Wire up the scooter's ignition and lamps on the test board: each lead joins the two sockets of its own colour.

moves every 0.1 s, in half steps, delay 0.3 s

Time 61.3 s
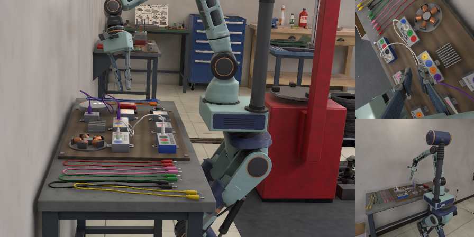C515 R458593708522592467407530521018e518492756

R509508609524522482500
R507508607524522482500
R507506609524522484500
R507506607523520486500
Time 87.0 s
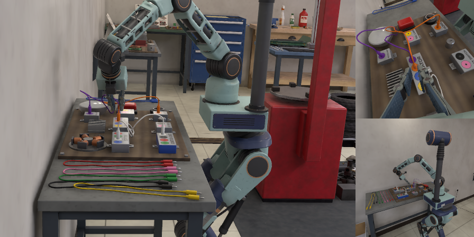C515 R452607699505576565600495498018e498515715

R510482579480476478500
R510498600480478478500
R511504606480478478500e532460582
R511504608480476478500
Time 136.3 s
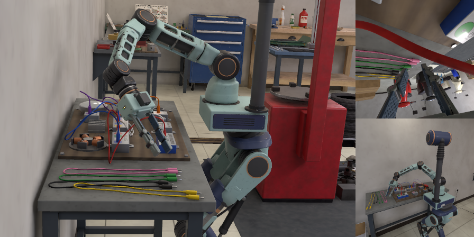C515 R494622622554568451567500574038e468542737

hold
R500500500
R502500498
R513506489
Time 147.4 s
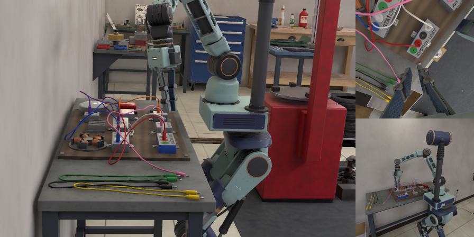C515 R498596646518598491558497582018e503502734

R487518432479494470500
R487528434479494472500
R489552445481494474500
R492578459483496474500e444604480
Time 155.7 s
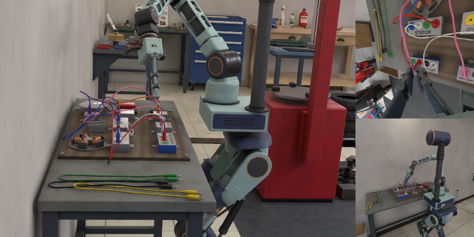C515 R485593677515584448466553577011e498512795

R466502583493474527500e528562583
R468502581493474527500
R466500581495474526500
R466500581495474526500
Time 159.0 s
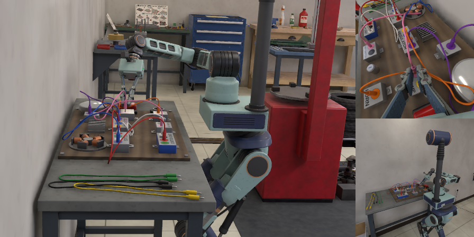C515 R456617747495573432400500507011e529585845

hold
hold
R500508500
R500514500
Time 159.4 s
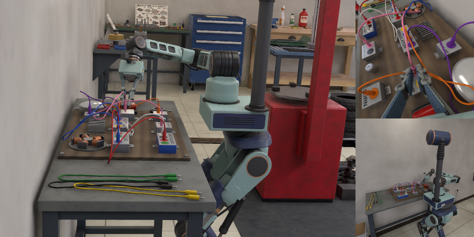C515 R456618747495573432400500507011e529585845

R500516500
R500520500
R500522500
R500522500
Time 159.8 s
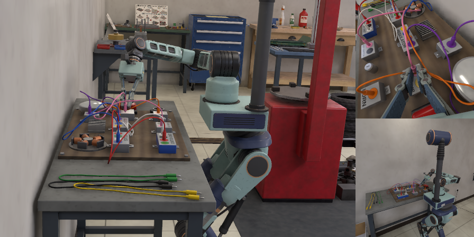C515 R456619747495572431400500507011e529586845

hold
hold
R502508500
R502502500504498498510
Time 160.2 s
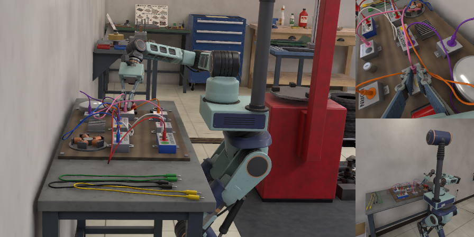C515 R456620747494572430400499508011e530587845

R502500500504498498507
hold
hold
R500496502e500506500
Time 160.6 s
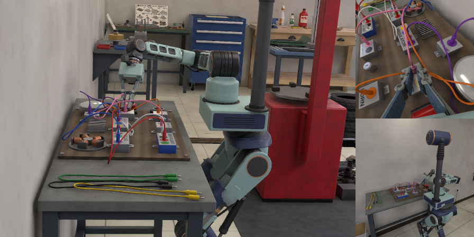C515 R456621747495572431400500507016e530587845

R501480512
R501460526500502498500
R504436539505508492500
R504420539507514487500e506434505
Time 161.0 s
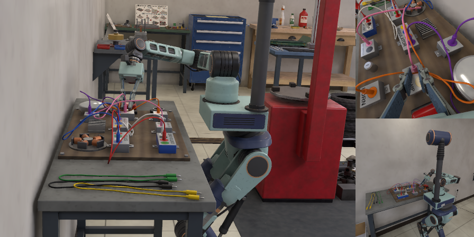C515 R456620748496573432400500507018e529586845

R505412531510518481500e496418498
R506416519511522475512e495408493
R511436489513524473500e485410486
R516458459513524473500
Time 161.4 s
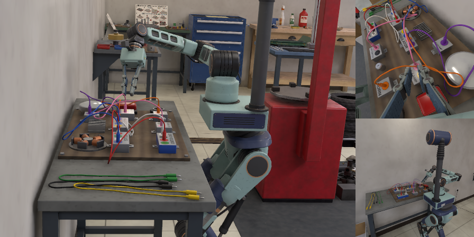C515 R457605756496576435401507515018e532577846

R520480426513524473500
R524494404513524473500
R527502396513524475500e445418450
R525504394513524475500e439424444
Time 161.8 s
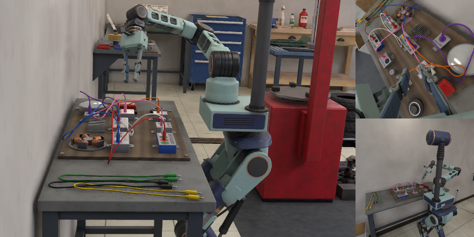C515 R460593751500583444409523534030e529557843

R525506392513524475500e436424433
R525506390513526475500e436426421
R525504392513526475500
R525504394511524475500
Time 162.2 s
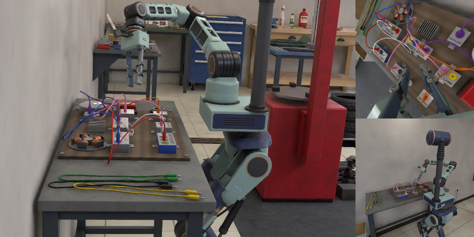C515 R465593729507588452422535552030e517539833

R525504392511524475500
R525504392511526473500e440462397
R523504396511526475500e446474400
R523506394513524475500e448482396
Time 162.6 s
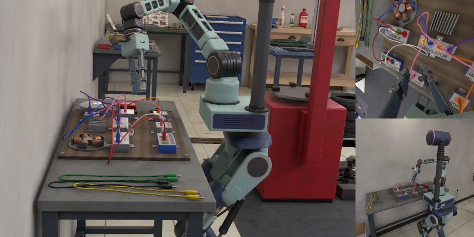C515 R471594706516590460442542570030e503523814

R523506392513524475500e451492392
R523506394511524475500e456500397
R523506394511526475500e460508397
R523506394513526475500e462516398
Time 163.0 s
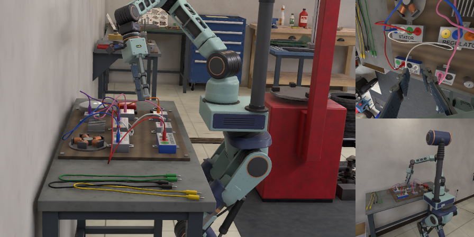C515 R476595682527590465464543583030e490516790

R523506394513526475500e466524398
R523506396511526475500e472530403
R523508396511526475500e476536403
R521508396513524475500e482540404
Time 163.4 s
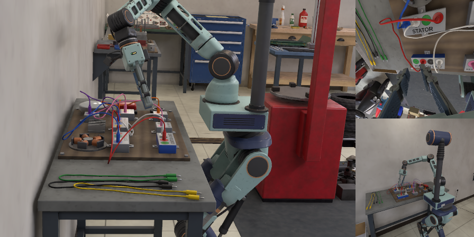C515 R481596659538587468489538592030e481517766

R521508394513526475500e488542402
R523508394513526475500e494546405
R522512400511526475500
R520522403511526475500
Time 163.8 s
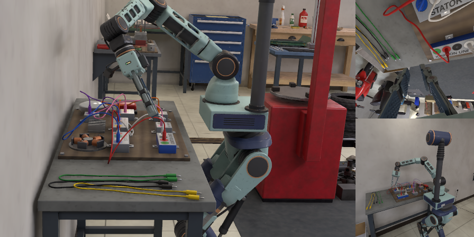C515 R486598636548582469513528595030e476525744

R514548419511526475500
R510572437510524477500
R502582464508520481500
R499582486506516484500
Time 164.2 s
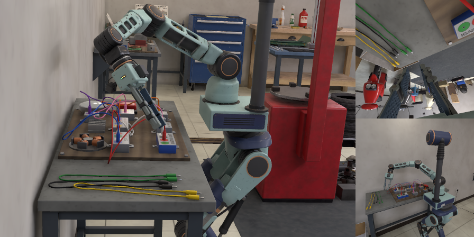C515 R491601615557575467535514593030e476536723

R496564498503512490500e482542502
R496546502503506494500e487532505
R498524502
hold
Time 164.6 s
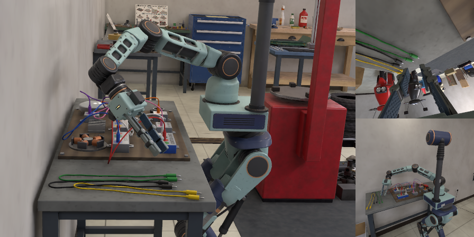C515 R492618608563569464548501588030e474549714

hold
hold
hold
hold
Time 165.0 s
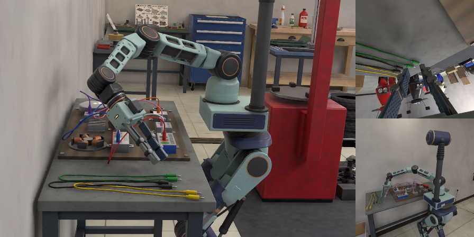C515 R492623608564568464550500587030e472554715

R511506495500494500495
R521514488502486500500
R528520483502482500500
R530520483500480502500
R523522488500484502500
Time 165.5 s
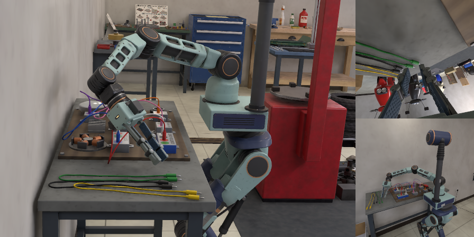C515 R493623607565568465547500588025e473554714

R517526490500490500500
R511528495
R508526497
hold
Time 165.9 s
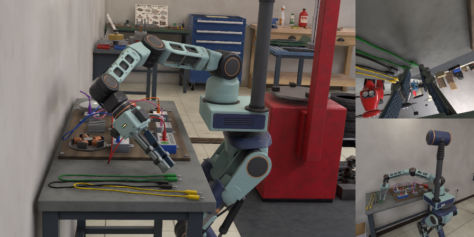C515 R498628604568569474535500594025e477560704

hold
R500506500500500500475
hold
hold
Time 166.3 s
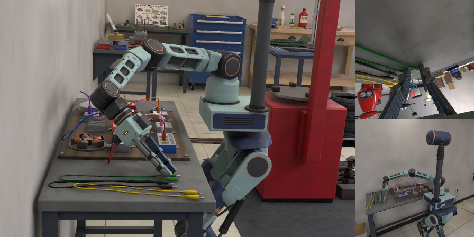C515 R500632603569568475534500594025e478564702

hold
hold
R500504498
hold
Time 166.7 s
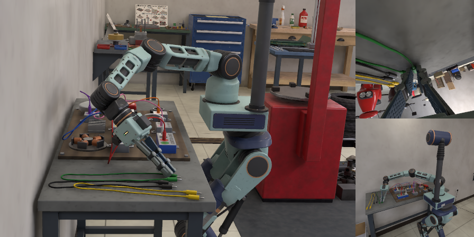C515 R500632604569568475534500594011e478564702

hold
R500480498501500506500
R500454498501498510500
R502426498503496512500
R502410500503496514500e520438502
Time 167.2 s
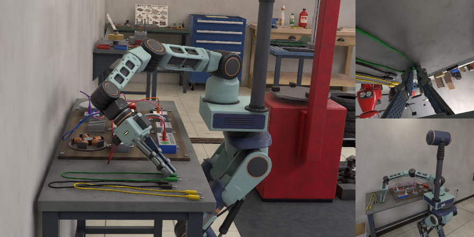C515 R500632604568568475534500594011e478564702

R502398500502496518500e524432504
R501396506502496520500
R494402516504494524500
R485412529505492533500
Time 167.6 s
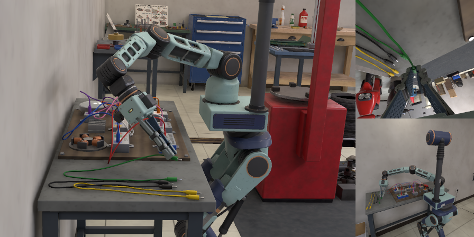C515 R500615603561576478532502595011e481552702

R476438542505492535500
R471468551505492535500
R464486557506492537500
R462494558506490537500e520442542
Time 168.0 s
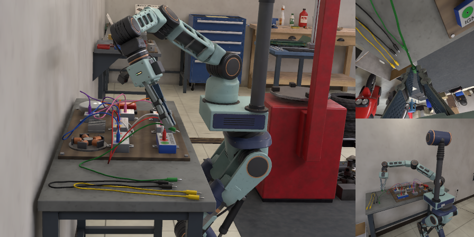C515 R498595608545588482527506596011e488535704

R462496558506490537500e522446544
R460498558504492537500
R462498560504492537500
R464498561506492537500
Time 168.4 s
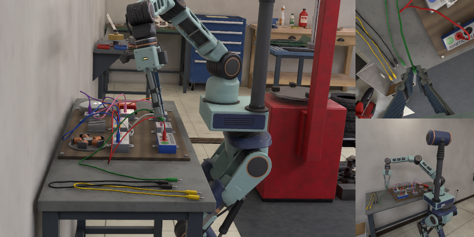C515 R490592620520597487518509598011e493521714

R462498558506492537500
R462498558504492537500
R462498560504492537500
R462498560506492537500e545464537
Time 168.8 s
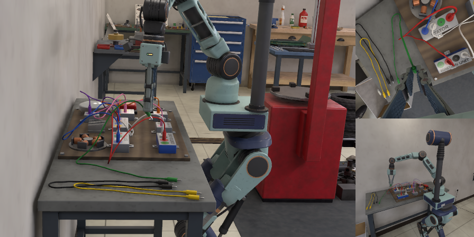C515 R482592633493599491509509599011e500508724

R462500558506492537500
R460500558505492535500
R460502560504492537500
R462510558504494537500
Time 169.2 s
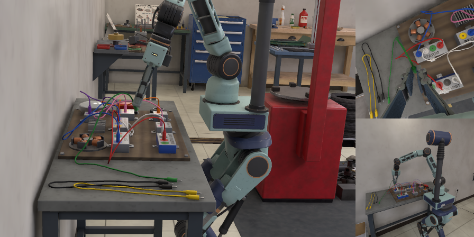C515 R473592647466594493500507600011e511499732

R467538549505494535500
R472566539505494529500
R484580522504496519500
R495576508501498510500
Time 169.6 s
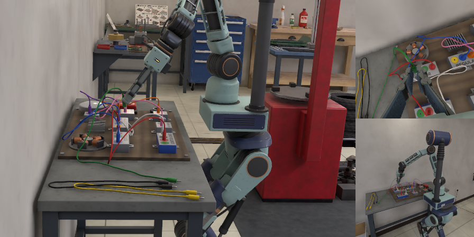C515 R464594659443582493493504600011e522493738

R500560500
R500540500500500502500
R500520500
hold
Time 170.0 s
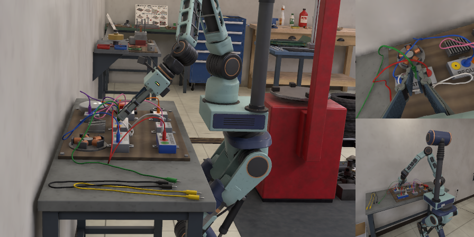C515 R462610664433574493490500599011e518496732

hold
hold
hold
hold
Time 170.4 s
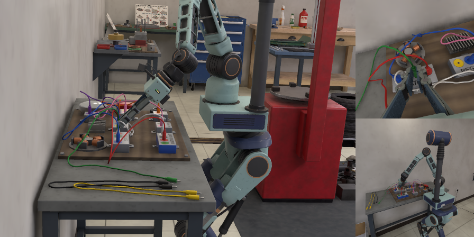C515 R462614664433573493490500599011e515498728

hold
hold
R500506504502500502500
R499512506e488508495
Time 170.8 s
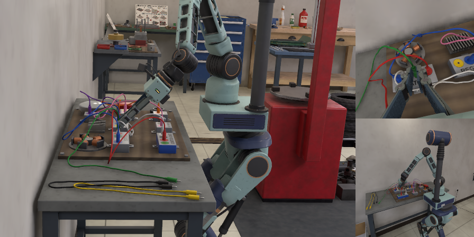C515 R462614664433574493490500599011e515498728

R500512502502498500500
R500508500
R500508500
R500512500
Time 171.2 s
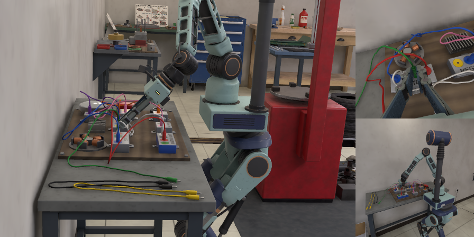C515 R462615664432573494490499599011e514499728

R500514500
R500514500
R500516500
R500518500
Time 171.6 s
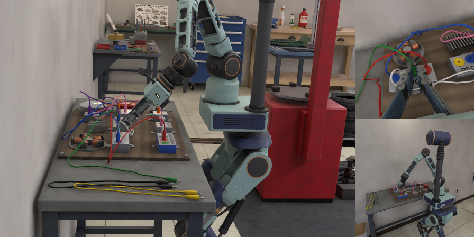C515 R462618664432573494489499599011e512500727

R502518500
R502524502
R500526502
R500522502
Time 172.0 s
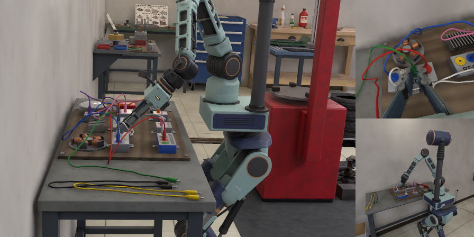C515 R462619664431572493489499599011e511501725

hold
hold
R500510500
R500502500503500494510
R502500500502500496507
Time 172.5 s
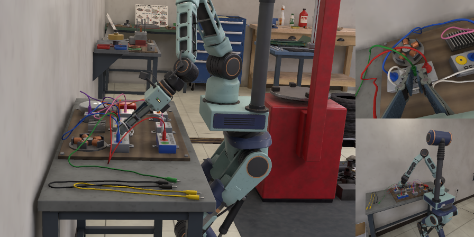C515 R462620664430571493489499599011e511502724

R500498500
hold
R502496500
R512482501
